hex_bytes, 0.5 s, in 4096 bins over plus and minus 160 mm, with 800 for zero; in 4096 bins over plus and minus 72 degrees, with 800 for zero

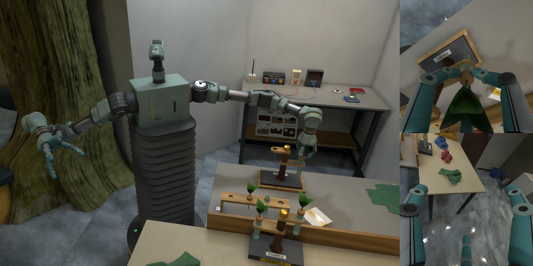R -541 704 951, 66 45 -61, -70 6 -71, 142, tips 0 -82 147, 71 41 147, -71 41 147. L 560 873 1263, -2 100 -2, 99 2 -17, 28, tips 0 21 145, 18 -11 146, -20 -11 146. Base. Camera 1058, 1 50 86, 100 -2 0

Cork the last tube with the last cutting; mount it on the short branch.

8008008008008008000008008008008008008008008008008008008008008008009A480088180C8747C18077987C1801800800800
